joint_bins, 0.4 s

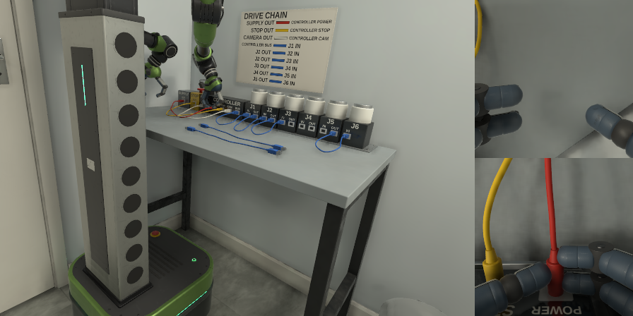R joints -46 23 45 -29 -96 -44, 419 59 852, 0 0 -100, -8 100 0, 5, tips 0 -10 126, 12 11 130, -12 12 130. L joints 3 -23 103 -32 -104 -54, 249 287 888, 0 0 -100, -64 77 0, 47, tips 0 33 130, 12 -31 131, -12 -31 131. Torso joints 828. Base. Camera -554 -836 1062, 76 56 -32, 62 -78 8

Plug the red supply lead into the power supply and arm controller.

130 132 122 127 131 128 0 128 128 128 128 127 127 128 127 127 128 128 128 128 128 128 94 128 128 128 128 128 128 128 128 128 128 128 128 128
